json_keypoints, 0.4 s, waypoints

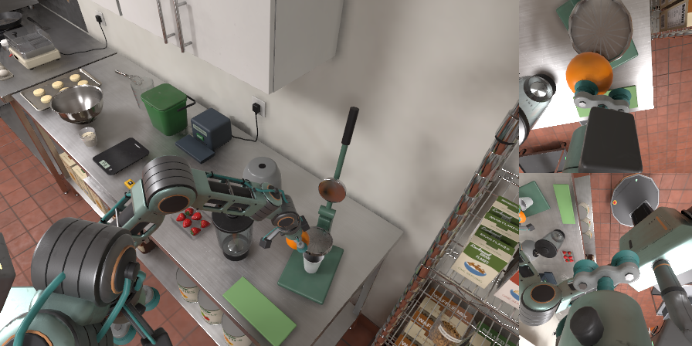R 323 -4 705, -4 16 -99, -51 -85 -12, 40. L 612 406 258, 31 13 -94, 33 -94 -2, 0. Camera 485 -211 1181, 1 70 -71, 100 -2 0
{"right": {"points": [327.9, -23.5, 822.8, 337.8, 21.7, 708.1, 307.3, -29.5, 701.0]}, "left": {"points": [574.1, 390.4, 371.2, 615.1, 396.7, 258.1, 608.4, 415.5, 258.5]}}

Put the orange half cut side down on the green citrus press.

{"right": {"points": [327.4, -23.8, 822.9, 337.3, 21.3, 708.2, 306.8, -29.9, 701.1]}, "left": {"points": [632.5, 414.4, 354.2, 675.3, 418.1, 241.8, 668.8, 437.0, 241.7]}}
